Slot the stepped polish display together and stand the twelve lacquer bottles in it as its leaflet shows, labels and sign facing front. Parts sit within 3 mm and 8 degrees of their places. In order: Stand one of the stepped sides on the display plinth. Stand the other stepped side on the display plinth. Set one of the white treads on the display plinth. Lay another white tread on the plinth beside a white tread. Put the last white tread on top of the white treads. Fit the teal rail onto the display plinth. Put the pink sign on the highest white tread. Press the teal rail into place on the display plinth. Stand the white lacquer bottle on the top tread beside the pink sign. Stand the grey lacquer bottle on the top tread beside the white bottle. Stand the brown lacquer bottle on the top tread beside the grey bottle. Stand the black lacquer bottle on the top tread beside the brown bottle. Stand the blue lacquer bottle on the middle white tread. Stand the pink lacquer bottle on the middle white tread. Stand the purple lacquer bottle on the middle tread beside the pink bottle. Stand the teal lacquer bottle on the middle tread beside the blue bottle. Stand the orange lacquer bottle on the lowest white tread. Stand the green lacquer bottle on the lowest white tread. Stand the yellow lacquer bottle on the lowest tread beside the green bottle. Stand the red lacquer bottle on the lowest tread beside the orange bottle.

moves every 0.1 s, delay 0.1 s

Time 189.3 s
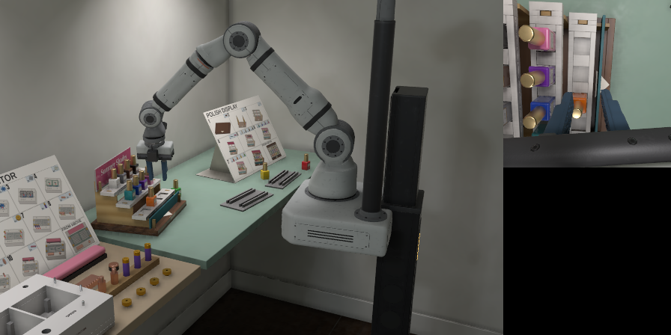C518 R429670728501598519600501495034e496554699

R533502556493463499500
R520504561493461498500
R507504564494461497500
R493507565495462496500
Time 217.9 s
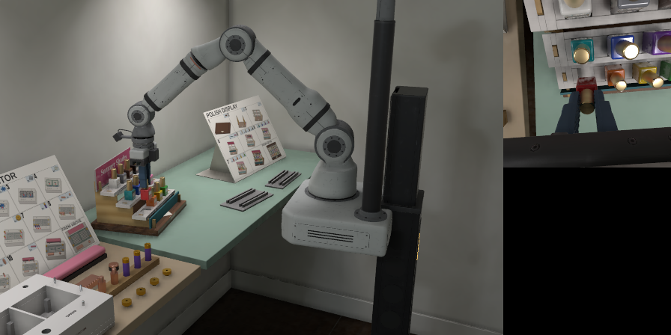C518 R418673708500600500524500597017e493556696

R500513500
hold
hold
hold
hold
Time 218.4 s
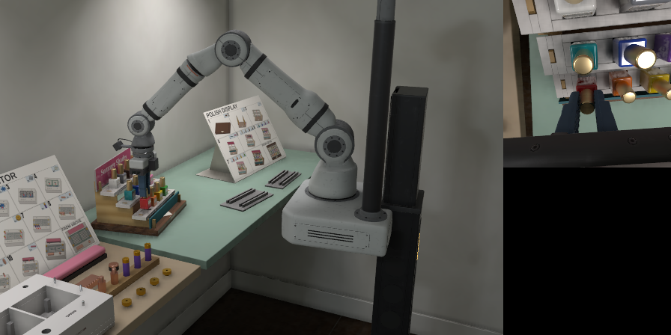C518 R418678707500600500524500597017e490560696

R500500501
R500502501
R500503500
R500505500
R500507500
R500508500
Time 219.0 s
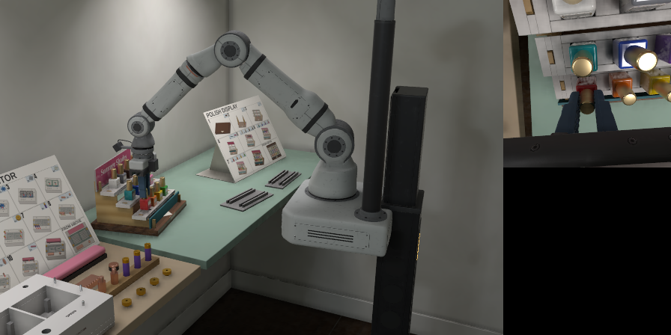C518 R418679708500600500524500597017e489561696

R500506500
hold
hold
R500499500500499500517
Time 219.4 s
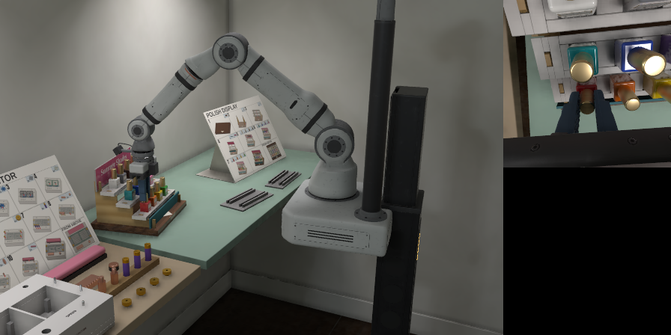C518 R418682708500600500524500597017e488562697

hold
R500500500500500500500
hold
hold
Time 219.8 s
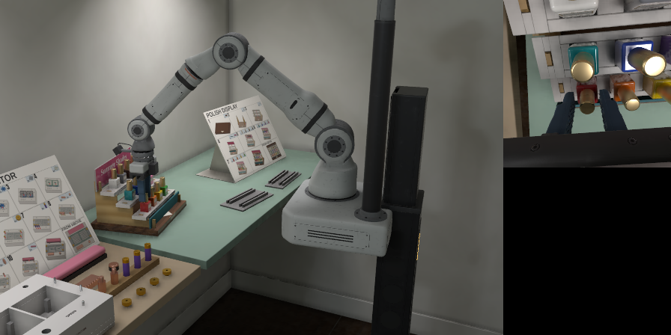C518 R418681708500600500523500597034e488562697

hold
R501493500
R501485500
R501472500
R503462501
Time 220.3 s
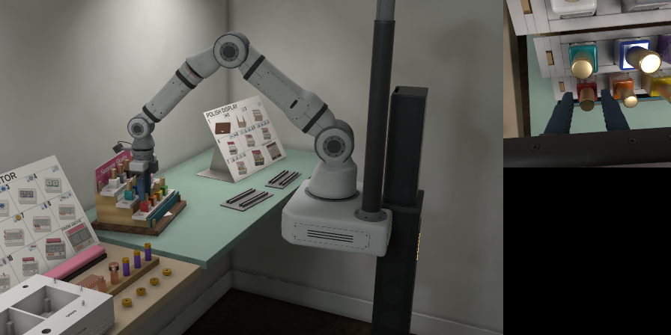C518 R418679708500600500524500597034e489561697

R509453504
R518450506500500500540
R526449509500500500540
R530450510500500500540
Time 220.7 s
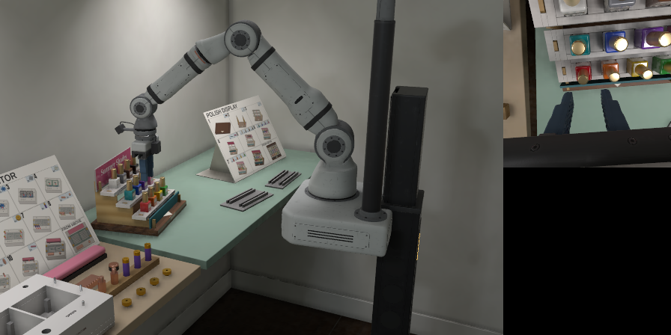C518 R422662709499600500524500597034e499551696

R530455511500500499540
R529461511500500499540
R522472508500500499540
R514482505500500500540
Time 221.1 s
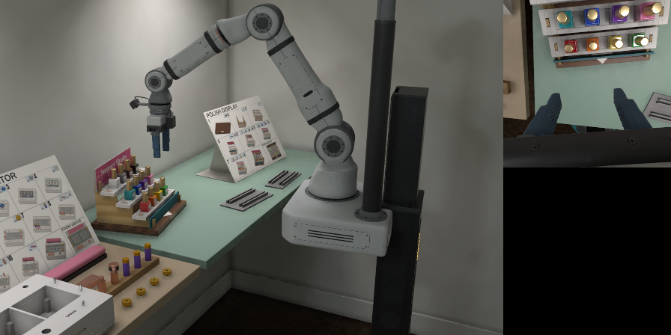C518 R433643713500600500524500597070e514540696

R506492502
hold
R500500500
hold
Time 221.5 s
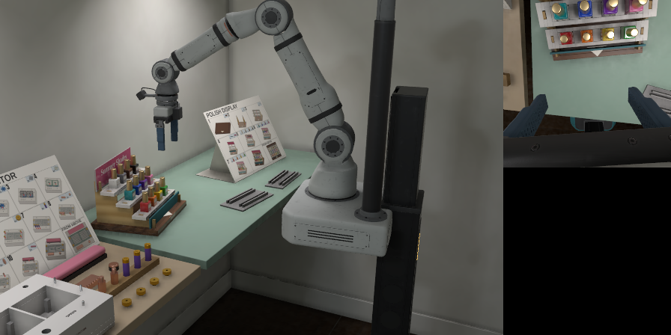C518 R437639714499600500524500597106e519538696

hold
hold
hold
hold
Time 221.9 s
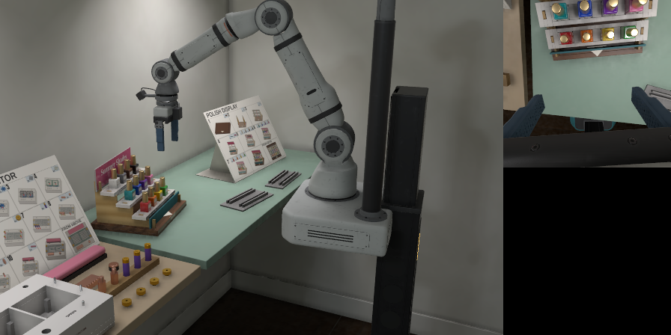C518 R437639714500600500524500597110e518538696

hold
hold
hold
hold
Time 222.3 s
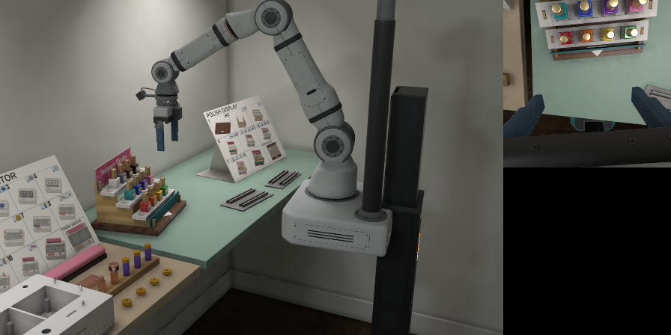C518 R437639714500600500524500597110e518538696

done
